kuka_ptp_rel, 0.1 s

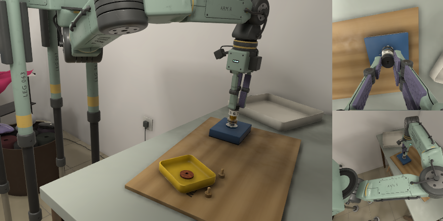R joints 33 109 -85 105 109 -90 78, 664 183 112, 0 0 -100, 7 100 0, 23. Torso joints 590. Base. Camera 917 -552 348, -52 78 -35, 82 57 7

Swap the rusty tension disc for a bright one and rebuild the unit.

PTP_REL {A1 0.32, A2 0.49, A3 -0.25, A4 0.10, A5 0.62, A6 0.79, A7 11.62}
GRIP(13.3)
